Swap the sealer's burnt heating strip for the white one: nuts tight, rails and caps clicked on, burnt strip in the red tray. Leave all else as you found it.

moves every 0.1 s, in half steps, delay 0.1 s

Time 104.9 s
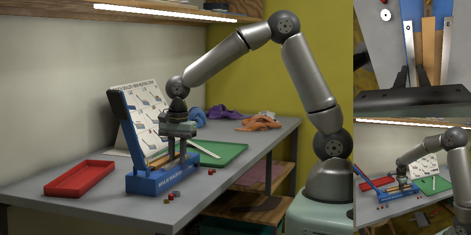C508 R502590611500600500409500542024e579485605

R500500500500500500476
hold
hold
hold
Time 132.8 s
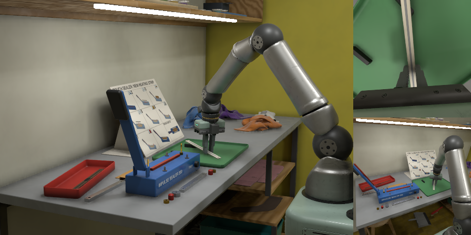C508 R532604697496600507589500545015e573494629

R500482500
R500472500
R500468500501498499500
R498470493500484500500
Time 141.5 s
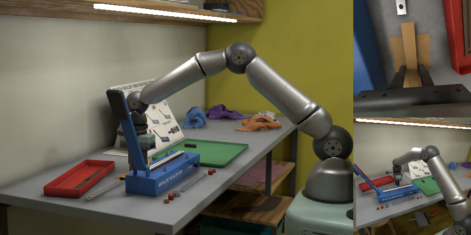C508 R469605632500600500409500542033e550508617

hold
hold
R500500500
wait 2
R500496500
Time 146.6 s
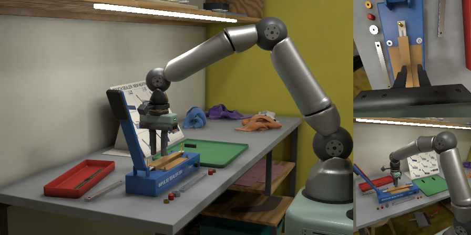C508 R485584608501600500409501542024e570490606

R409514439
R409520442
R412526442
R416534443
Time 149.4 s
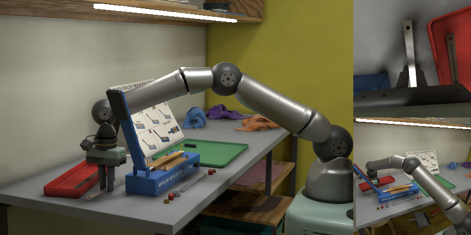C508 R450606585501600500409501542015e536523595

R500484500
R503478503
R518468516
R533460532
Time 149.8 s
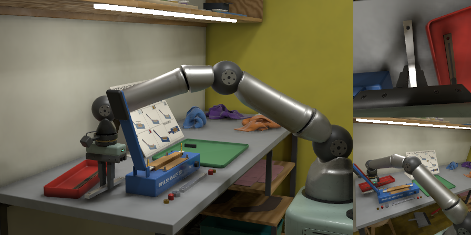C508 R450602585501600500409500542015e537522595

R551454548
R565458562500500500500
R571460567
R570464569
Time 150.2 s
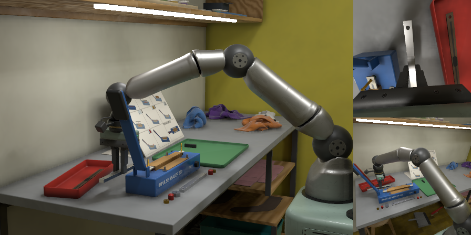C508 R461593596500600500409500542015e548508601

R571468570
R573470569
R565476562
R554486551
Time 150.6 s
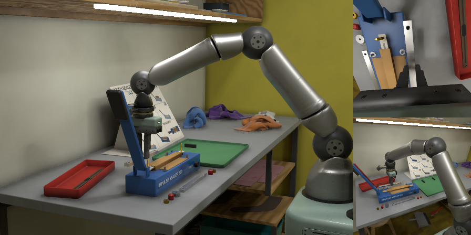C508 R477586611500600500409500542015e562495607

R533496532
R512500514
R503500503
hold
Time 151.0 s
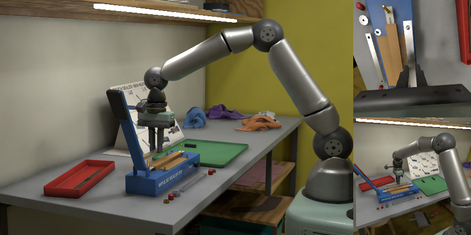C508 R485584618500600500409500542015e568491609

hold
hold
R500506500
R500514500
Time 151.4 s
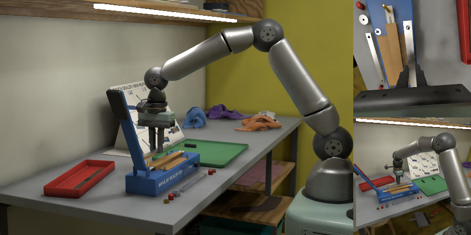C508 R485584619500600500409500542015e568491609

R500514500
R500510500
R500510500
R500512500
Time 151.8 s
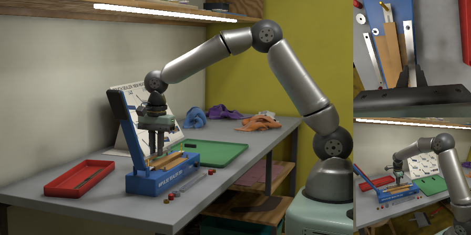C508 R485587619500600500409500542015e568492609

R500514500
R500516500
R500516500
R500516500
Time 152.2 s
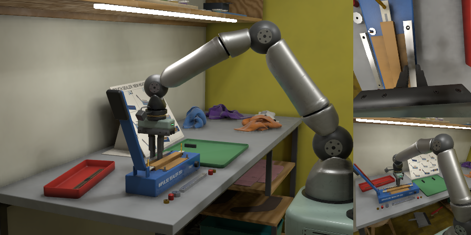C508 R485590619500600500409500542015e566493610

R500522500
R500528500
hold
hold
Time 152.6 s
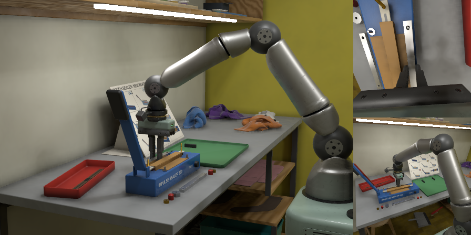C508 R485591619500600500409500542015e566493610

R503518500
R503508500
R503502500
R501496499
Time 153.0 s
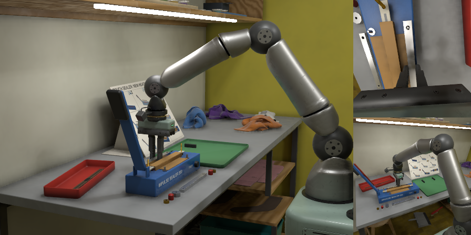C508 R485591619500600500409500542015e566493610

hold
R503494500
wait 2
R501496499
R501498499500500500510
R500500500500500500509
R500500500
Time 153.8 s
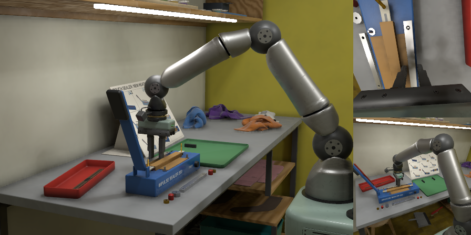C508 R485590618499600500409499542025e567492610

hold
hold
hold
R500494500
R500488500
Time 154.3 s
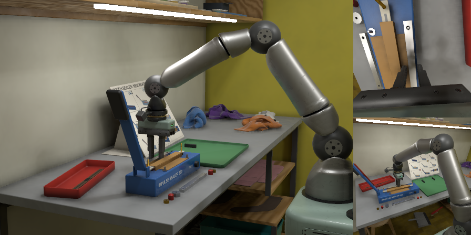C508 R485590618500600500409500542024e566493610

R500482500
R506478500
R525474493
R549476482
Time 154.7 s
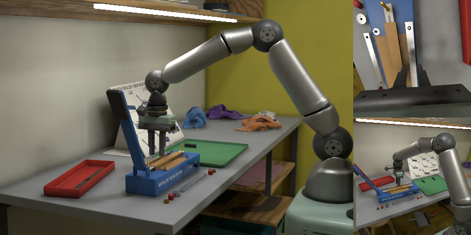C508 R486586618500600500409500542024e568491609

R571488472
R586506467
R590526466
R585540469500498497500
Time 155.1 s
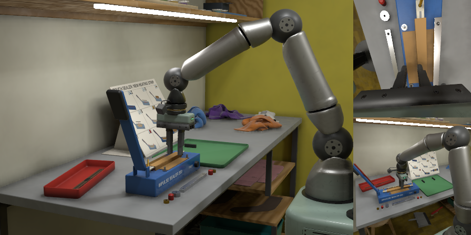C508 R503585612499600500409499542024e581484606

R564552477
R540556485
R521540492500500500500
R506518497
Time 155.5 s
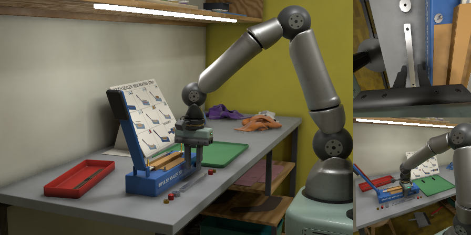C508 R515596607500600500409500541024e587482604

R500506500
hold
hold
hold
R500516500
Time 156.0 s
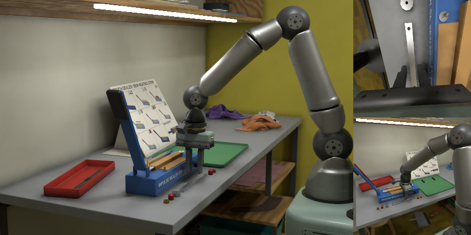C508 R515598607500600500409500541024e586482604

R500532500
R500534500
R501526499
R500518500e488504495
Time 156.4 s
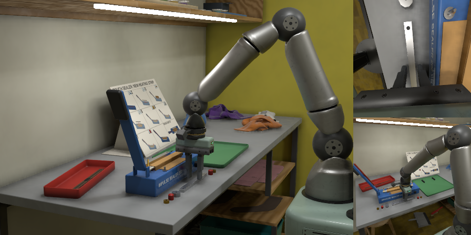C508 R515603607500600500409500541024e583483605

R500510500
R500504500
hold
hold
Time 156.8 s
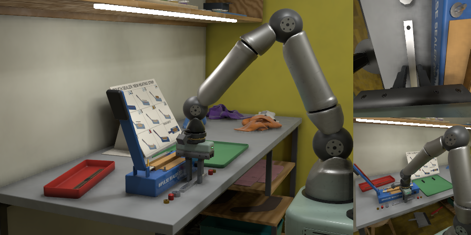C508 R515606607500600500409500541024e581484604

R500498500500500500476
hold
R500500500
hold
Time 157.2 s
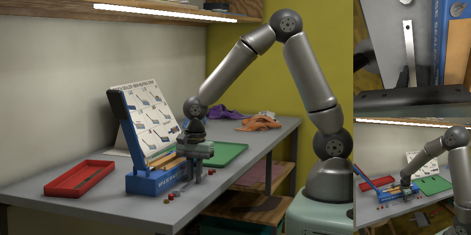C508 R515606607500600500409500541015e581484604

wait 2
R500494500
R500490500
R500484500
R500478500
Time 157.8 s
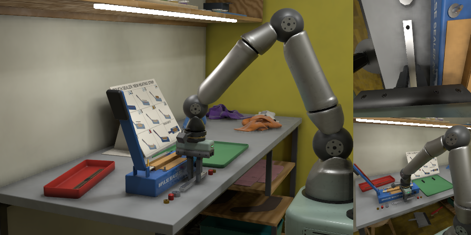C508 R515604607500600500409500541015e582484604

R496462502
R489444503
R472432507
R455428511
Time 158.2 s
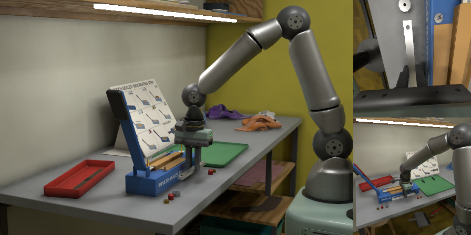C508 R513594608500600500409500541015e586482603

R447446514
R450468514
R467490510
R487500505
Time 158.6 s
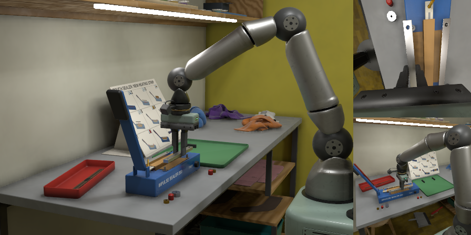C508 R503584611501600500409500541015e583483604

hold
hold
hold
R500508500
R499514499500502500500
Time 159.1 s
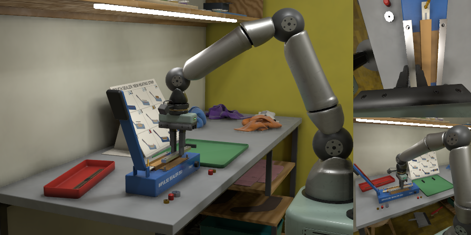C508 R502584611500600500409500541015e582484604

R499514499
R500510500
R501508501
R500510500
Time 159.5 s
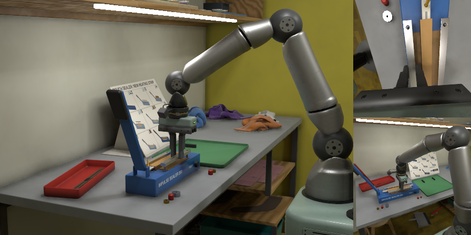C508 R502587611500600500409500542015e581484605

R500512500
R500514500
R500516500
R500518500
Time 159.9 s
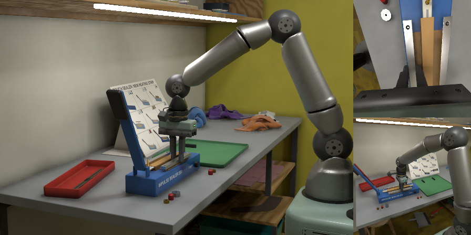C508 R502590611500600500409500542015e580485605

R500520500
R500526500
R500528500
R500524500
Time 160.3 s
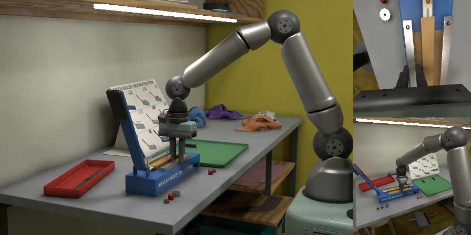C508 R502591611500600500409500542015e579485605

R500516500
R500506500
R500500500
R500494500
